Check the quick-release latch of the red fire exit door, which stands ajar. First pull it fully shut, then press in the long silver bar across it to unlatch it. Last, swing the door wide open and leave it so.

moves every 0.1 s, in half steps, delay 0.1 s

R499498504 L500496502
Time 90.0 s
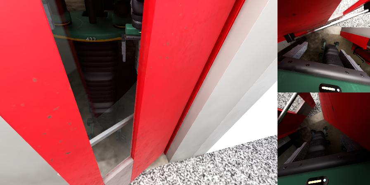C544 R398566409500600500401500488110e384487486 L506590398500600500401500487110e488497471

B498502494
B492508479
R499496504 L499498506 B485516462
B480522450
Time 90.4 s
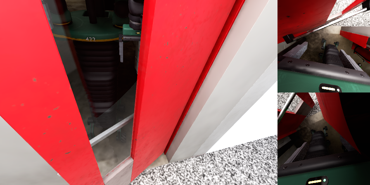C544 R394567412500600501400500492110e384487489 L502590396500600501400500491110e488497471

B479523446
B481520451
B486514465
B493506484
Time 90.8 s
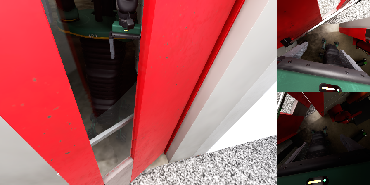C544 R389566430500600500400500507110e389487505 L493590399500600500400500506110e488497472

L492502488
hold
hold
hold
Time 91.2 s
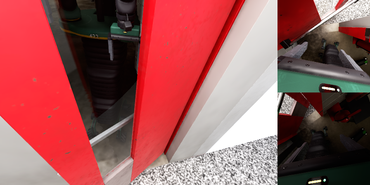C544 R388567429500600501400500508110e390488507 L491591396500600501400500508110e488498471

hold
hold
hold
hold
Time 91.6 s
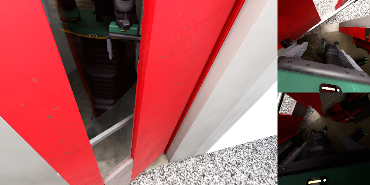C544 R387566430500600500400500508110e389487508 L491590398500600500400500508110e488497472

hold
hold
R514514500498494500460 L498506508500498500460
R532530496494488500460 L498516516498498500460
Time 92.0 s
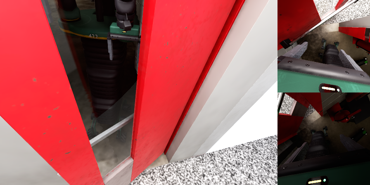C544 R388567429500600500400500508110e390488508 L491590397500600500400500507110e488497472

R554550483490480500460 L500528522498496500460
R568560465484476502467 L502538526496496500460
R579566451480474502500 L504552528496494500460
R581562441476474502500 L504560532496492500460
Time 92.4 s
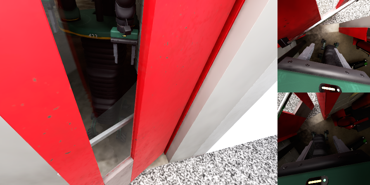C544 R399578424500600492400499493060e392488505 L491598401500600498400500505057e488497473

R577558433472478502500 L502564536496492500460
R575552425470480500500 L502566538496492498464
R571548419470482498500 L502566540496492498500
R569542413468486498500 L500564538496492500500
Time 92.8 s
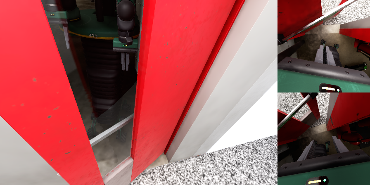C544 R415590409501597475402495478060e398490497 L492612408501600496400501499000e488496474

R563536407466488496500 L500564538494492500500
R559532401466490494500 L500566538494492500500
R553530397466494492500 L500566538496492500500
R549526393464496490500 L500564536496492500500
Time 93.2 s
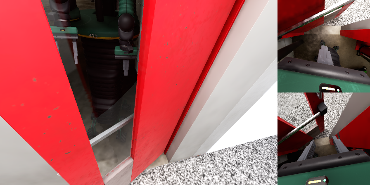C544 R428599389506589455404492472060e406496487 L492626415501600493400501493000e488498471

R543522388464498490500 L500564538496492498500
R535520386464498488500 L498566538496490498500
R525518384464500486500 L498566538496490500500
R515516382464504486500 L500564538494492500500
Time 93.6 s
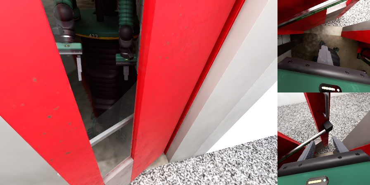C544 R437604366513576436404493472060e412505474 L492641423502600490401501486000e487502465

R509516382464506486500 L500564538494492500500
R505518384462506486500 L500564538496492500500
R497520386462506484500 L500566538496492500500
R491524388464506486500 L500564538496492498500
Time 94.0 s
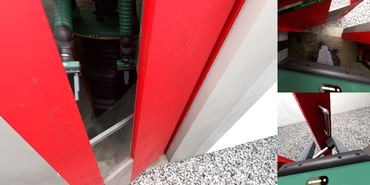C544 R440609342516557420403496477060e416520460 L492655430503599487402500481000e488509456

R487526396470506488500 L500562538496492498500
R491528406474504492500 L500558534496494500500
R495524424482504494500 L500548530496494500500
R503520442 L498536524496494500500
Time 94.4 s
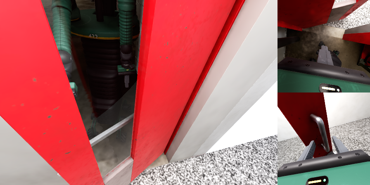C544 R439616320517540410402500481060e415543448 L493669437504599485403500476000e489521446

R502510462 L498524520
R500506478 L498516514498498500500
R498500492 L498506508
hold
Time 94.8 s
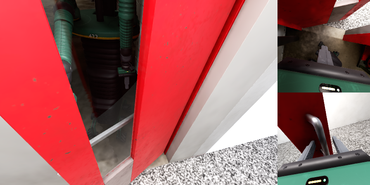C544 R440619312517538409402500482060e414559445 L493674440505599484404500473000e490529442

hold
hold
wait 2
R496494506 L498496502
R496492508 L498494504
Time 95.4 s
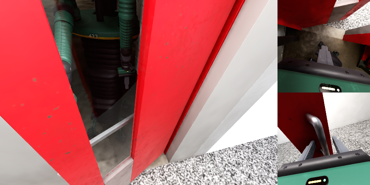C544 R440619312517538409402500482060e414560445 L493674440505599483404500473000e490529442

hold
R498494506
hold
hold
hold
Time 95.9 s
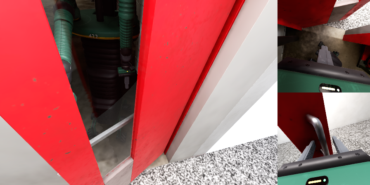C544 R440618313517538409402500482060e414559445 L493674440505599483404500473000e490529442

R496496504500500500460
R496496504500500500460
R498496504500500500460
R498496504500500500460
R498496504498500500472
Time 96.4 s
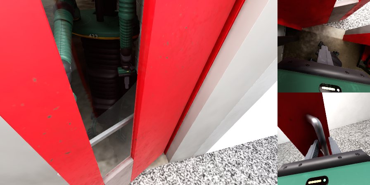C544 R440618313517538409402500482027e414559445 L493674440505599483404500473000e490529442

hold
hold
R498496506500500500500
R494496512
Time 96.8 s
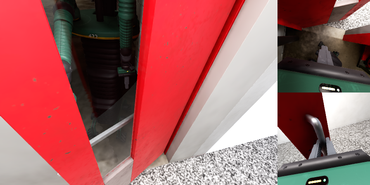C544 R440618313517538409402500482018e414559445 L493674440505599483404500473000e490529442

R488496522500502500500
R478496536500504500500
R469496550500508500500
R461496564500508500500e496442512
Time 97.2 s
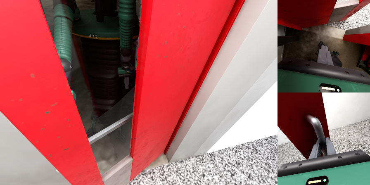C544 R436618317515537408401500484018e416552446 L493674439505599484404500473000e490529442

R457496576502512500500e498440516
R453498583502512500500e500442520
R453498587502514500500e496446520
R455498590502514500500e492450520
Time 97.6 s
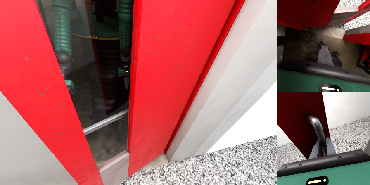C544 R427618334507536407400500493018e416537451 L492674439505599484404500473000e490529442

R457498592502516500500e496458520
R459500592502516500500e496462520
R461500594502514500500
R463500596502514500500
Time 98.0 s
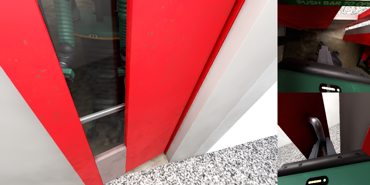C544 R418618353496537407400500504018e415526456 L492674440505599484404500473000e490529442

R465500598502514500500e500472520
R469500598502516500500e502476518
R471500596502516500500
R475500590500514500500
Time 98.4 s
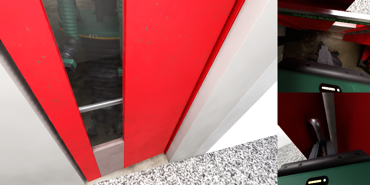C544 R411618374487537408401500514018e416519461 L492674440505599484404500473000e490529442

R477500588500514500500e502490512
R479500588502512500500
R483500574502510500500
R487500554502506500500
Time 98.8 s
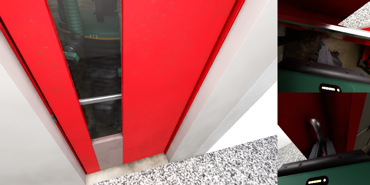C544 R407618390479537409403500523018e416515465 L493674440505599484404500473000e490529442

R492500536500504500500e500500500
R494500520e494500496
Re496502496
R496502514500502500500
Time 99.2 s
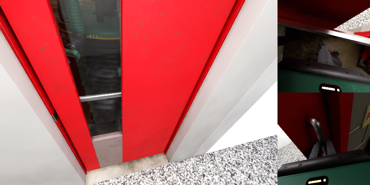C544 R406618395477537410403500525018e417515466 L493674439505599484404500473000e490529442

hold
R496502514
R496502514502502500540 L498496502
R496502516502502500540 L500496498
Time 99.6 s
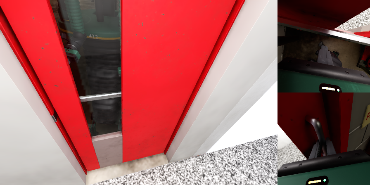C544 R406618395477536410403500525018e417515466 L493674440505599484404500473000e490529442

R498496514500500500537 L502496492
R502496518 L504496484
R506498526 L506498476
R508498536e502500500 L506500476
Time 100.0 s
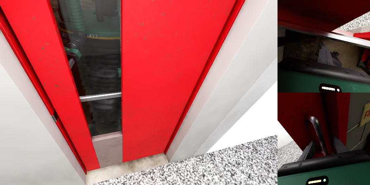C544 R406618399476537410403500525060e417515466 L493674437505599483404500473000e490528442

R508498538e500500498 L504500482
R504496528 L502498492
hold
L498496502
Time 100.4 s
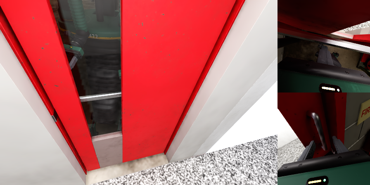C544 R408618405476537410403500525060e418515466 L495674434505599484404500473000e491529442

hold
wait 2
R498498502
R498500502
hold
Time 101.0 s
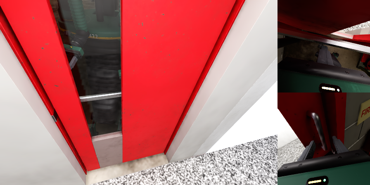C544 R408618405476537410403500526060e418515466 L495674433505599484404500473000e491528442

R498498502
hold
hold
L500496484496500498500
L500496466490498498500
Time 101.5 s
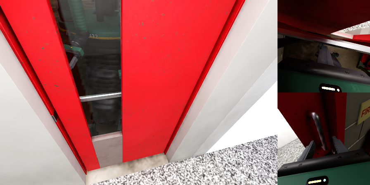C544 R408618404476537410403500526060e418515466 L495674433505598483404500473000e491528442

L501496454486494496500
L501496440480494494500
L501496430478496494500
L499496424478496496500
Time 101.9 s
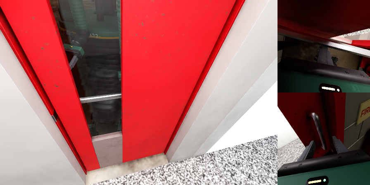C544 R408618406476537410403500525060e418515466 L496674428509597477405501469000e488530441

L499494424478496496500
L499494424478496496500
L503492424478496494500
L505492428478494494500
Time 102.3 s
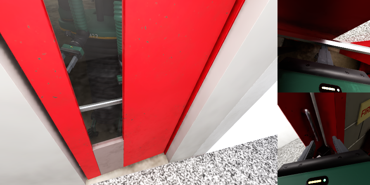C544 R408618405476537410403500526060e418515466 L496674417513594467406501466000e484532440

L511492426476494492500
L517492426474492492500
L523494430476492492500
L529494430476492490500
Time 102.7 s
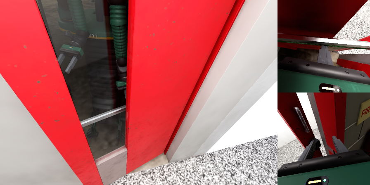C544 R407619404476537410403500526060e418515466 L499674401520587454408500461000e480536439

L537496426476490490500
L547494421476488488500
L561494419476486488500
L573492419474486486500
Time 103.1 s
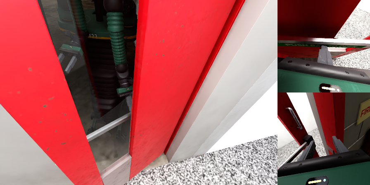C544 R407618405476537410403500526060e418515466 L505674387529577444411500455000e477543437

L587492425474484486500
L599492431476484486500
L609492441478482486500
L617492451480482486500
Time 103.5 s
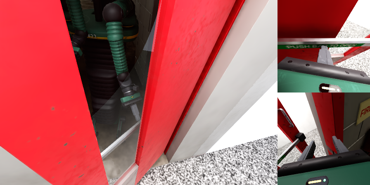C544 R406619404476538410403500526060e418515466 L516674371540565435415500448000e477553434

L620494461482482486500
L622496469484482488500
L622498477486480488500
L620498485488480490500
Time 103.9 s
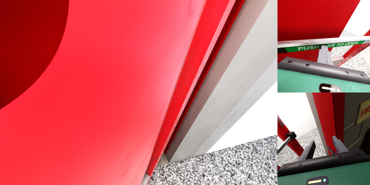C544 R406619404476538410403500526060e418515466 L534673361551554433420500440000e482564433

L616498493490480490500
L610498499490482492500
L602498505492484492500
L594500511494484494500
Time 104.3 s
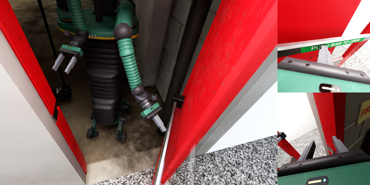C544 R407619404476538410403500525060e419515466 L553673356561545435427500432000e488573433

L584500515496486494500
L578500515496486496500
L568498515496486496500
L560498515496488496500
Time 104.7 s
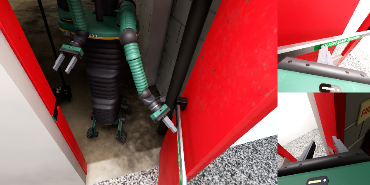C544 R407618404476537410403500525060e418515466 L568673357568541439433500426000e494580435

L552498513498490498500
L548496513498490498500
L544496513500490498500
L540496514500490498500
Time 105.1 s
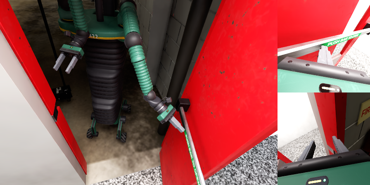C544 R408618404476537410403500525060e418515466 L578673358572538443438500422000e500584437

L538496514500492500500
L534496514498492500500
L532496516498492500500
L530496518500492498500
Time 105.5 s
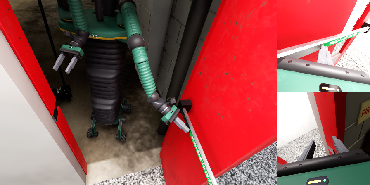C544 R407619404476537410403500526060e418515466 L584673358575538446442500419000e504587438

L528496518
L524498518500494500500
L520498518500494500500
L518498516500494500500
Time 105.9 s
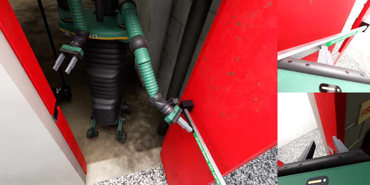C544 R408619404476537410403500526060e418515466 L589673359577537448444500417000e507589440

L512496514
hold
hold
L498494504500498500500
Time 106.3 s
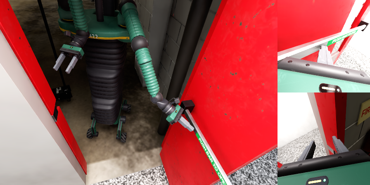C544 R408618404476537410403500525060e418515466 L591674361578537450446500416000e508590440

hold
hold
hold
hold
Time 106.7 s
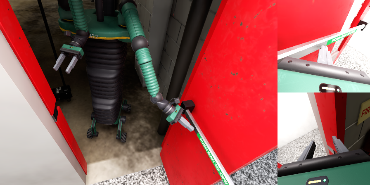C544 R408618404476537410403500526060e418515466 L591673361578537450446500416000e508591441

hold
L496492506
hold
hold
hold
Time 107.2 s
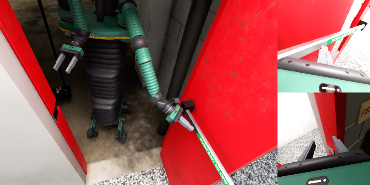C544 R408618405476537410403500526060e418515466 L591673361578537450446500416000e508590440

L474490518500500500540
L448482533500500500540
L422474545500500500540
L409472553500500500540
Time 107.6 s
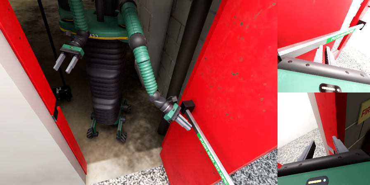C544 R408618404476537410403500526060e418515466 L586672364578538450446500416018e503584437

L403472559500498500540e422444483
L403472559500498498540e422450491
L405472557500498498540
L409474555500498498535
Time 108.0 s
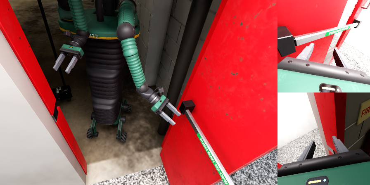C544 R408618404476537410403500526060e418515466 L567667374578538450445500416075e488571433

L427478545
L448484533
L472490518
hold
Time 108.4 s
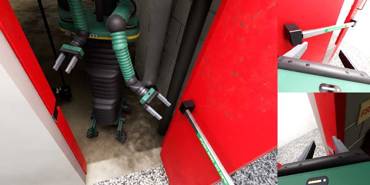C544 R408618405476537410403500526060e418515466 L552663383578537450446500416110e477564434

L498498502500500500500
hold
hold
hold
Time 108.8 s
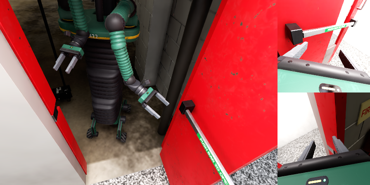C544 R408618404476537410403500526060e418515466 L551663384578538450446500416110e477563434

hold
hold
hold
hold
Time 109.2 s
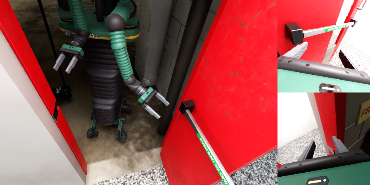C544 R408618405476537410403500526060e418515466 L551663384578538450446500416110e477563434

hold
hold
hold
hold
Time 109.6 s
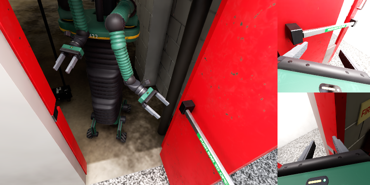C544 R408618404476537410403500526060e418515466 L551663384578538450446500416110e477563434

done
